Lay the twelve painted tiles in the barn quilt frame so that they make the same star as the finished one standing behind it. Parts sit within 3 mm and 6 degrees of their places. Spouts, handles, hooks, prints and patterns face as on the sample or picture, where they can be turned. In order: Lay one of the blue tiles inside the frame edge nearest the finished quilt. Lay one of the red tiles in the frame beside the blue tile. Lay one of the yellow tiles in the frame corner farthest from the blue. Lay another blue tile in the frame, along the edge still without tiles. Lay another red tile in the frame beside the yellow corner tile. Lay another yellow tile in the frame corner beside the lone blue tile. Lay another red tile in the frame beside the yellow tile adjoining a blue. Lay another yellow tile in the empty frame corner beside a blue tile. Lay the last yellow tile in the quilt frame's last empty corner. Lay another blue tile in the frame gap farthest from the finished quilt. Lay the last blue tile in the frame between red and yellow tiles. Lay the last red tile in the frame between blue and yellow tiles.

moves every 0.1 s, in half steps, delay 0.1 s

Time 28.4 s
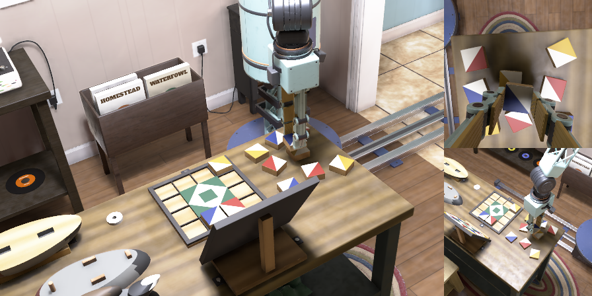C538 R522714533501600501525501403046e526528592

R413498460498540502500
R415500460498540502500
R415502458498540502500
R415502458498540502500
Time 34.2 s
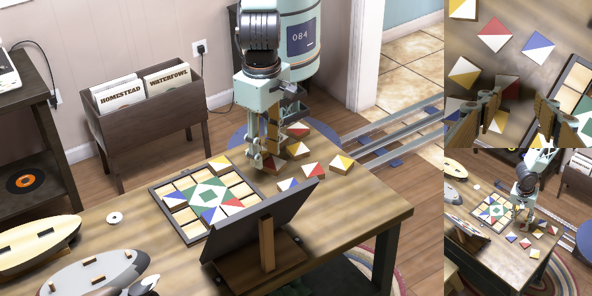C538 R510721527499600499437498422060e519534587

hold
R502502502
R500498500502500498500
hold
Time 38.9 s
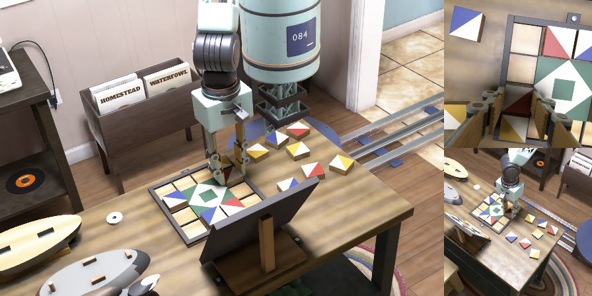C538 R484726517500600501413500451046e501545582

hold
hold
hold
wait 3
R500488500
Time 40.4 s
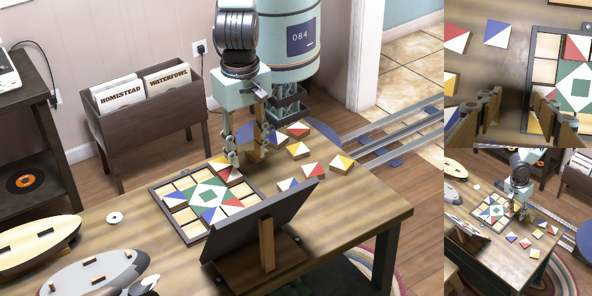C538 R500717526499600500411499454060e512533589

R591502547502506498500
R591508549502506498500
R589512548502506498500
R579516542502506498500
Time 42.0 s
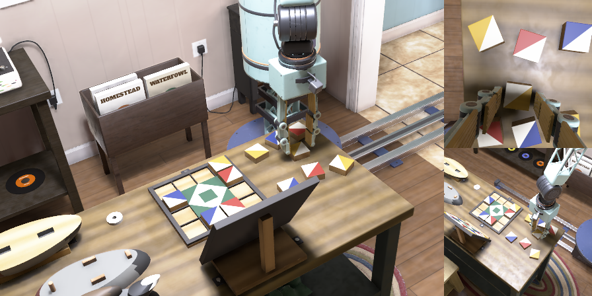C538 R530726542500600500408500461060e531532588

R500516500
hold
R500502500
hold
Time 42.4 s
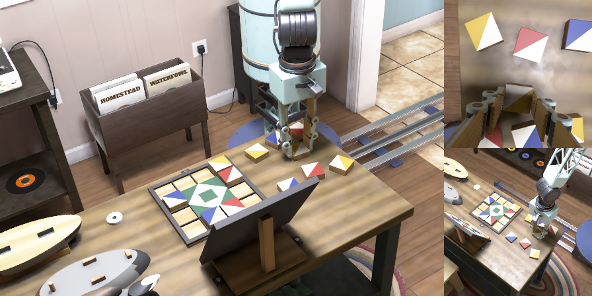C538 R530728542500600500408500461047e531534587

R500502500500500500494
hold
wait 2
R500484500
R500466500
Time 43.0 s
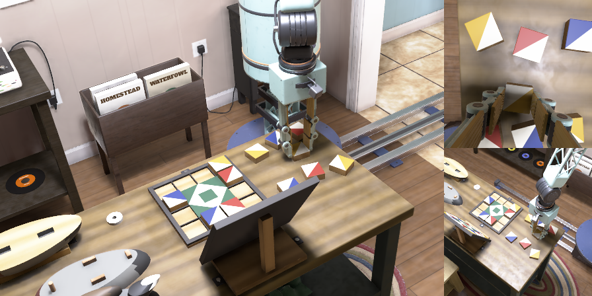C538 R530727542500600500408500461046e531533587

R494450499
R485450495
R469458489
R453470482502498500500
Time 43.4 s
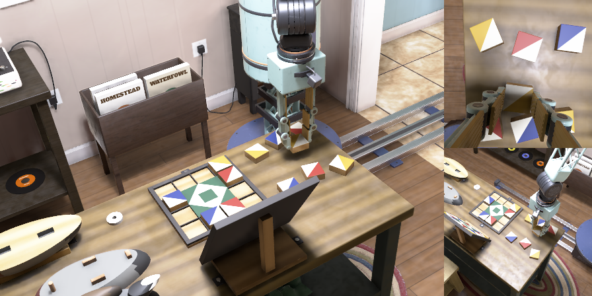C538 R527718541500600500408500461046e529526593

R435482474502496500500
R417490469500496500500
R404496464498496500500
R397500462498496502500
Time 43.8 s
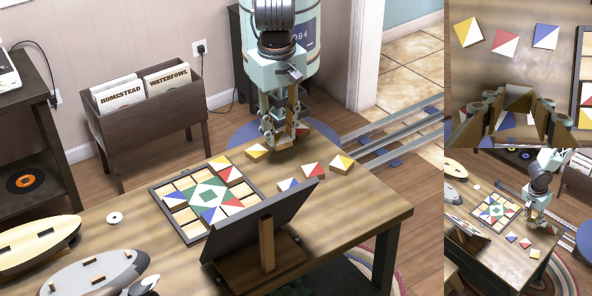C538 R513714535501600501409501459046e518528593

R395500462
R397502462499498504500
R395500460498496502500
R395500460
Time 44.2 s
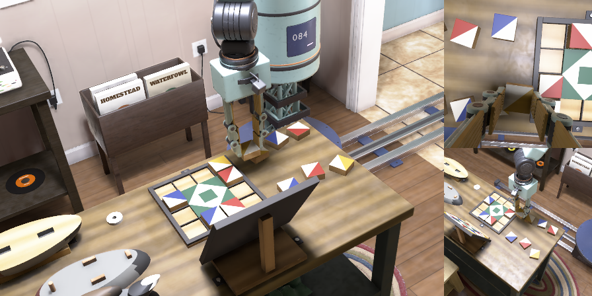C538 R491714527501600501410502457046e504533591

R395502462498496502500
R395502462497496505500
R395502460497496505500
R397504460
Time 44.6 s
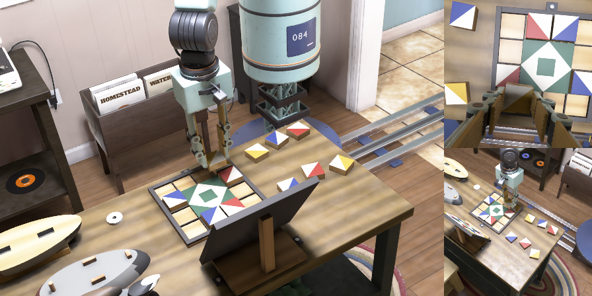C538 R469714519501600501411502454046e491540589

R404508464497498505500
R415514468497496505500
R430518473
R448520479498496502500
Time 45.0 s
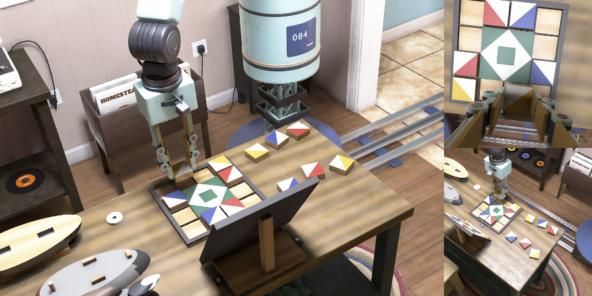C538 R449716512501600501412501452046e480548587

R466516487
R482512494
R493506497
hold
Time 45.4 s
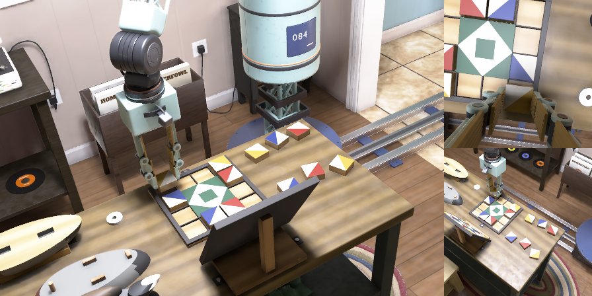C538 R443719510500600501413501451046e477552586

hold
hold
R502512498
R502522498
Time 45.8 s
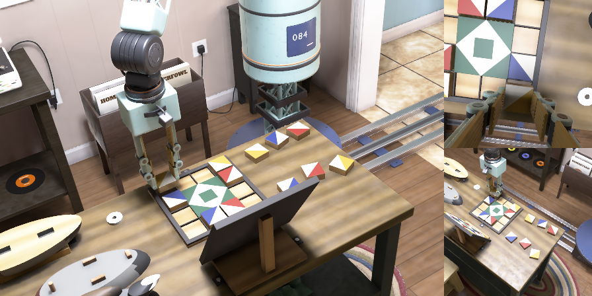C538 R443719510500600500413500451046e478552586

R500528498
R500524500
R500520500
R500514500
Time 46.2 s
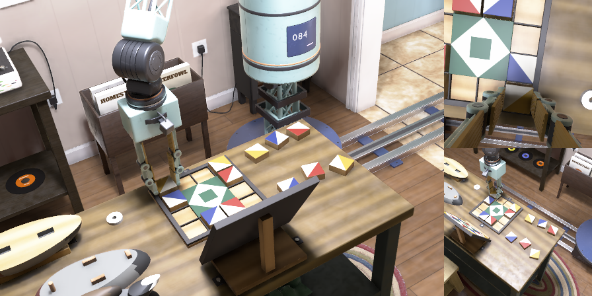C538 R443725509500600501413500451046e477556584

R500504500
hold
hold
R500502500500500500513
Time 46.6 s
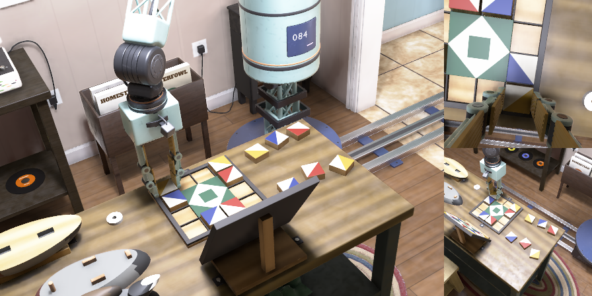C538 R443726509500600500413500451046e477556584

hold
hold
hold
hold
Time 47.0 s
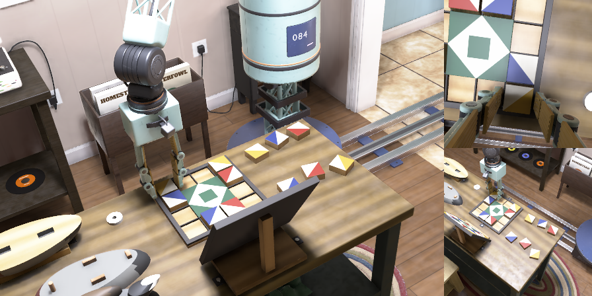C538 R443726509500600500413500451060e477556583

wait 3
R500488500
R502476500
R507466505500504500500
R517468513500510500500
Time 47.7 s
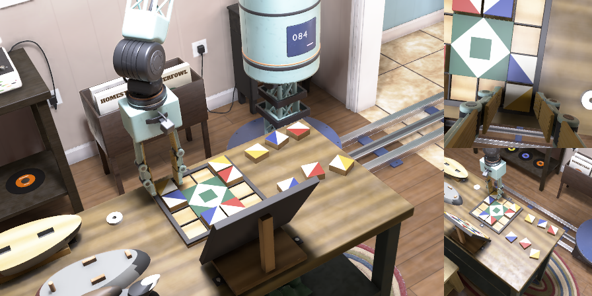C538 R443722510500600500412500452060e478553585

R536474523500520500500
R553480533500528500500
R571488543502534500500
R581492549502536500500
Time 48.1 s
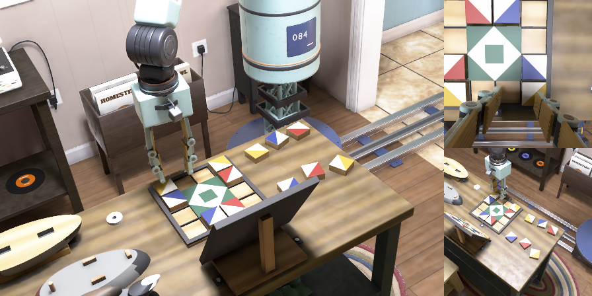C538 R454717516499600499405499469060e484544589

R588496552502536500500
R586498554502536498500
R587500556503538497500
R586500554503538497500
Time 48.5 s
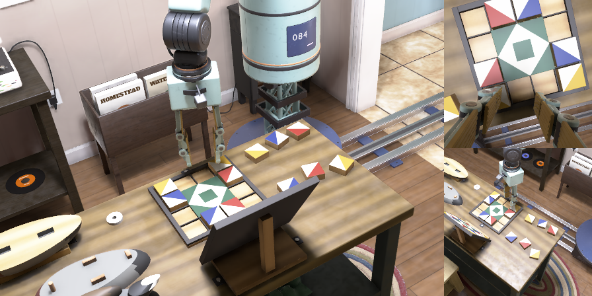C538 R472717527499600499400499496060e494535592

R588502554503536497500
R586500552503536497500
R586500552502538498500
R588500552502538498500
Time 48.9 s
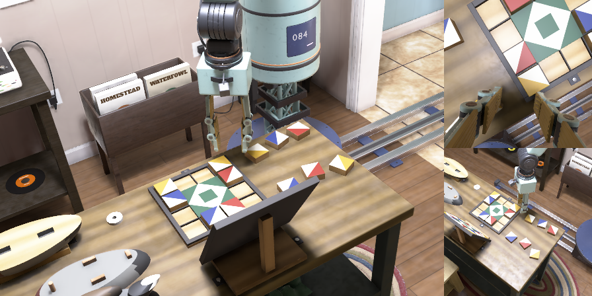C538 R490717538498600499403499523060e505529594

R588500556503538495500
R586500554503536495500
R586500554503536497500
R586504552502538498500
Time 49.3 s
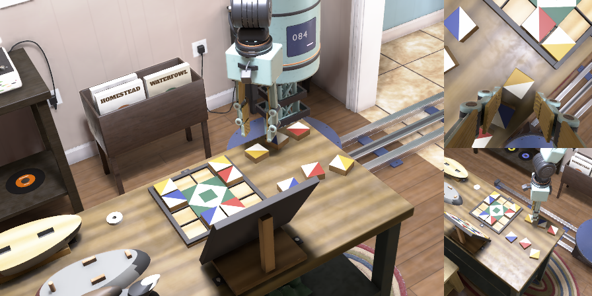C538 R508717550499600499413499549060e517524597

R588510552502538498500
R584512553501536496500
R574516545503534495500
R559518536503532497500
